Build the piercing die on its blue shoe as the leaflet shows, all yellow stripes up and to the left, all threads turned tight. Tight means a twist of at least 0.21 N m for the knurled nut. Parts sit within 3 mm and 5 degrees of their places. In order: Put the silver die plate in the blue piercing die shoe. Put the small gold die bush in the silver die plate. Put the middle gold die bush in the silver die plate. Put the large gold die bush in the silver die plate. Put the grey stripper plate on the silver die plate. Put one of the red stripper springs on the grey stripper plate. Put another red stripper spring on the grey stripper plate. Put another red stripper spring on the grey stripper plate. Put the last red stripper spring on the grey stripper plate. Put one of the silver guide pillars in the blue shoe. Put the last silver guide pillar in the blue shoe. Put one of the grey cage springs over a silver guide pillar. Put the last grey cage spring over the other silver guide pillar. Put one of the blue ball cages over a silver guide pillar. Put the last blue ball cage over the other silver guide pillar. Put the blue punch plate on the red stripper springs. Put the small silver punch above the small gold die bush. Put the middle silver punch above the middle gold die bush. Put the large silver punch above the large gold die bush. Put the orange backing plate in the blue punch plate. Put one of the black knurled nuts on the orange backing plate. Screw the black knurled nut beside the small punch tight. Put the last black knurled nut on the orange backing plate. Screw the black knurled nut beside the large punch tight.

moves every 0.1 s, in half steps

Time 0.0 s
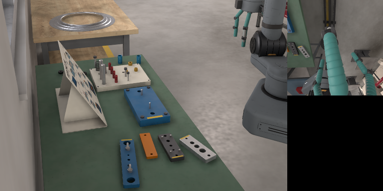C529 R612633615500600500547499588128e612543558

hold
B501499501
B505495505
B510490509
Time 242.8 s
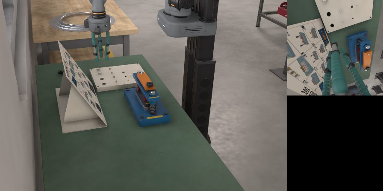C529 R447667652501600500571500571039e496575679

R419500569500442502500
R419502571500440500500e438514536
R417502571500440500500
R417500571500442500500
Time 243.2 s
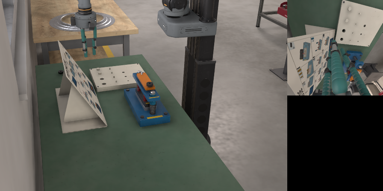C529 R429668668500600500533500595039e483577687

R417500571498442500500
R417502571498444502500
R419502571498446502500
R419500569500446502500
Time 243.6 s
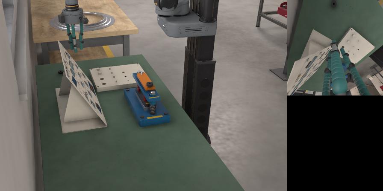C529 R411668684501600500491500600039e468580697

R417500571500446502500
R417504571498448500500
R417508571498452500500
R422524567500454502500
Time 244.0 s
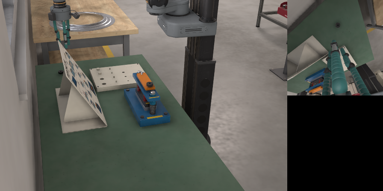C529 R393669699501600500454500589039e452587710

R428542562498456502500
R445564547498460502500
R460580534498464504500
R479568513498474504500
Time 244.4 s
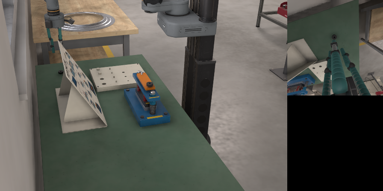C529 R383683709501600500430501572039e441603720

R492546501500486504500
R496522496500494502500
hold
hold
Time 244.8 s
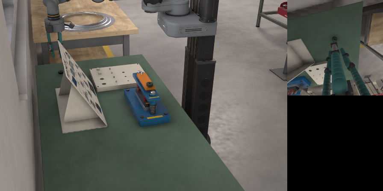C529 R383688709500600500427500569039e440607720

hold
R500502498
R500510500e504510496
R500526500e504524496
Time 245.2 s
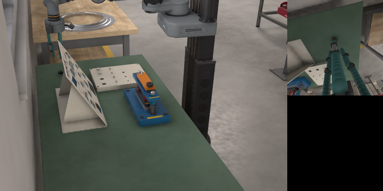C529 R383689709500600499427500569039e440608720

R500542500e502536498
R500538500e502534500
R498534500e502532500
R500524500e502524500
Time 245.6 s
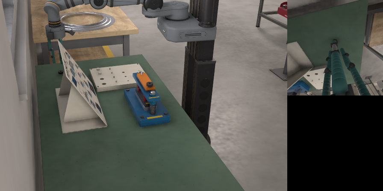C529 R383698709500600500427500569039e440615720

R500518500e502518500
R500522500e502522500
R500522500e502522500
R500520500e502520500
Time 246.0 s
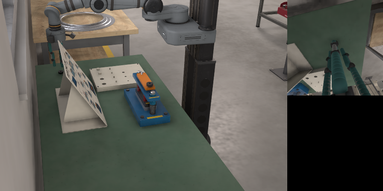C529 R382702709500600500427500569039e440620720

R500524500e502524500
R500522500e502522500
Re502512502
hold
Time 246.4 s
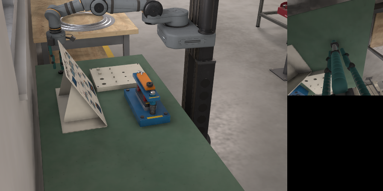C529 R382705709500600500427500569039e440624720

hold
hold
hold
R502516502
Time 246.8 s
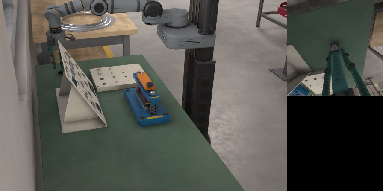C529 R382705709499600500427500569039e440624720

R504532502
R502538502
R500536502500500502487
R500522502
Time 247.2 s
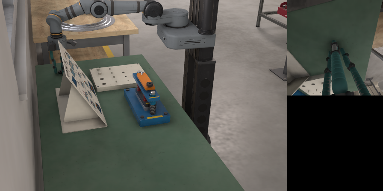C529 R383713709499600499427500569039e440627720

R500508498
R498502500
hold
hold
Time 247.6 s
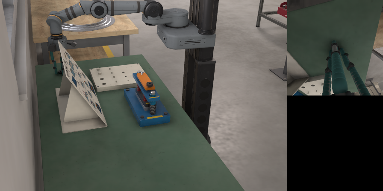C529 R383714709499600499427500569031e441628719

hold
hold
hold
R500488500500500500495
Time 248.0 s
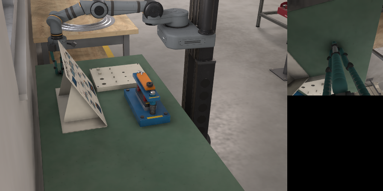C529 R383714709499600499427500569029e441628719

R502474498500498498500
R506448496500494498500
R515428491500488498500
R536420476500482498500e529422478
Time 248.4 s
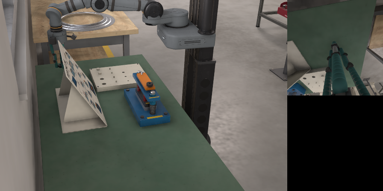C529 R385701708500600499423500564029e442619719

R556424463502480498500e548412463
R573438453502478498500e563412456
R584456447502476498500
R588470445502474498500
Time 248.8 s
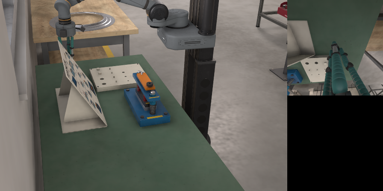C529 R401689697499600499413500550029e454600710

R590478444502472498500
R590480442500470498500
R590482440500472498500
R590482442502472498500
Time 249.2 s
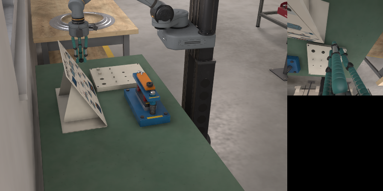C529 R420685684499600499404499530029e470588701

R590482442502470498500
R588480441500468498500
R588480443500468498500
R588480443500470498500
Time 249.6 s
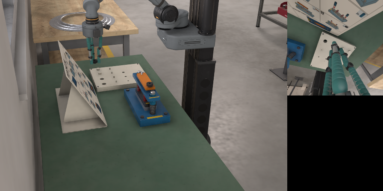C529 R439681671499600499400499506029e485579694

R588482441500470498500
R588482441500470498500
R588482441502470498500e564484472
R588480443502472498500e564488472
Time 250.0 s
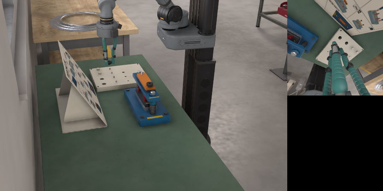C529 R459677658500600500401500483029e499574688

R588480443500472498500e562488476
R588482441500472498500
R588482441500474500500
R586480441500476500500
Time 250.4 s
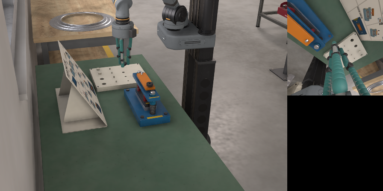C529 R478672645499600500407499463029e513572683

R588482443500476498500
R586486443498478498500
R580490447498482500500
R557502462500488500500
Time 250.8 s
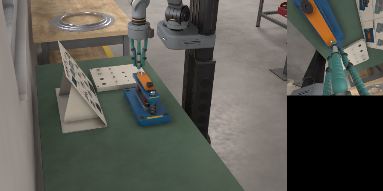C529 R496670634499600500414499450029e524571679

R533512478500492498500
R515510491
R502504498
hold
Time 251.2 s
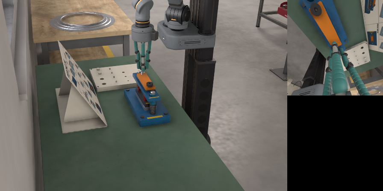C529 R499672632501600500415500448029e525572677

hold
hold
R496502498
R494506498
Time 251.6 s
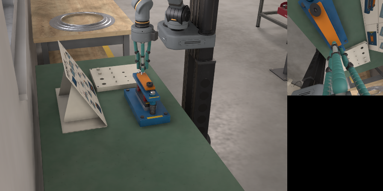C529 R498672631501600500415500448029e525572677

R494508498
R496508498
R498508498
R500508500
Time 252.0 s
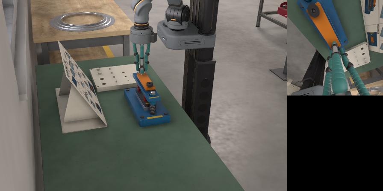C529 R497674631501600500415500448029e524573675

R500508500
R502508500
R502508500
hold
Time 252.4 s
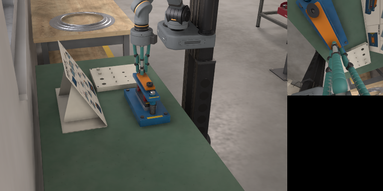C529 R497675631500600500415500448029e524573675

hold
R500500502500542500500
R500500502500584500500
R500500502502600500500
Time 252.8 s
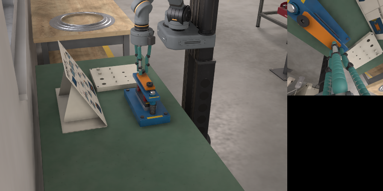C529 R497675631500600499401500485029e525573675

R500502502502602500500
R500502502500602500500e512510497
R500502502500602500500
R500502502502602500500
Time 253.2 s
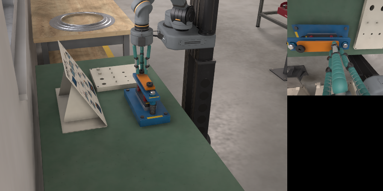C529 R497675631500600499419500559029e527575674

R500502502502602500500
R500502502502602500500
R500502502502602500500
R500502502500600500500
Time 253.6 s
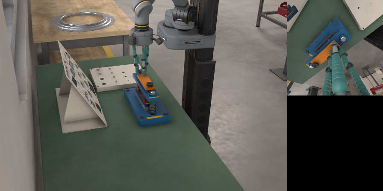C529 R497676631500600500483500599029e528576674

R500502502500600500500
R500502502502602498500
R500502502502602498500e508514499
R500502502500600500500
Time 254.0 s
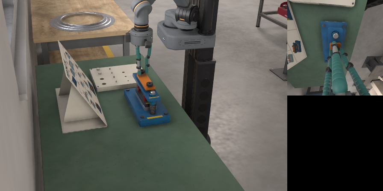C529 R497676631500600500556500583029e529578674

R502502502500600500500
R500502502502602500500
R500502502502602500500
R500502502502600500500e496496500
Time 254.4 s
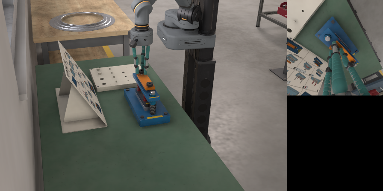C529 R497676631500600499598500520029e531579674

R500502502502600500500
R500502502502602498500
R502502502502594500510
R502502502502558500508
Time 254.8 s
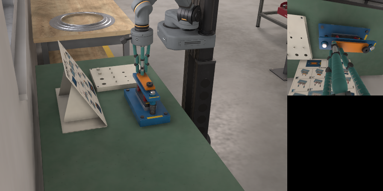C529 R498676631500600500588500452031e531579674

R500502502500520498500
hold
R498500498500492500500
R500498498500456500500
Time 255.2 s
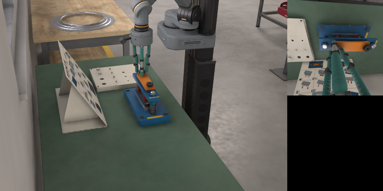C529 R497676631501600500589499455037e530579674

R500498500500416500500
R500500500500398500500
R500502500498396500500
R502500500498396500500
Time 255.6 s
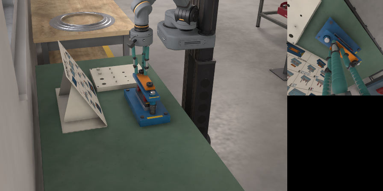C529 R497676631500600500596500528037e529578674

R500498500498396500500
R500500500500396500500
R498500500500396500500
R500500500500396500500
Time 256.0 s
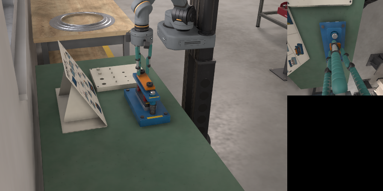C529 R497676631500600500547500588037e527576674

R500500500498396500500
R500500500498396500500
R500500500500396500500e496498500
R500500500500396498500
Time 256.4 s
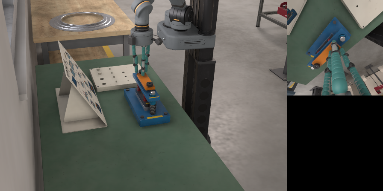C529 R497676631500600500470500595037e526575675

R502500500500396498500
R500500502500396500500
R498500500500398500500
R500500500500398500500
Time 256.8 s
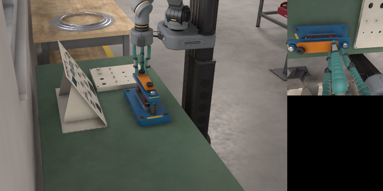C529 R497676631500600500411500546037e524574675

R500500500500396500500
R500500500498396498500e494498502
R500500500500396498500
R502500500500396500500
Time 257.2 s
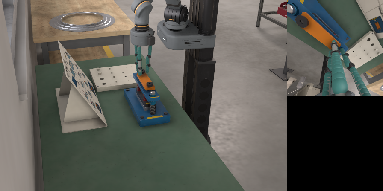C529 R498676631500600500405500468037e523573675

R500500500500396500500
R498500500500396500500
R498500500500396500500
R500500500498396498500
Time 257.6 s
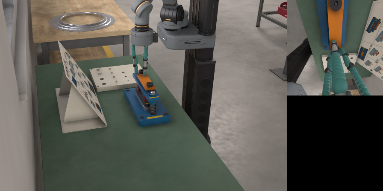C529 R497676631500600500456500410037e520572676

R500500500500396498500
R500500502500396500500
R500500500498404500500
R500500500498442500500
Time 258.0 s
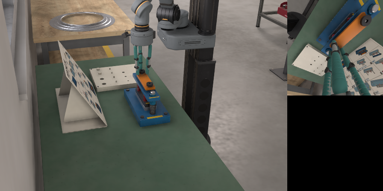C529 R497676631500600499527499404037e517572677

R500500500500480500500
hold
hold
R500500500500500500489
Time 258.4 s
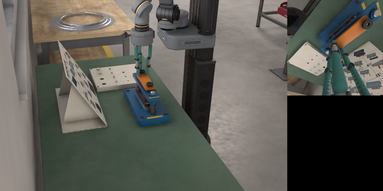C529 R498676631500600500530500405037e517572677

hold
hold
hold
hold
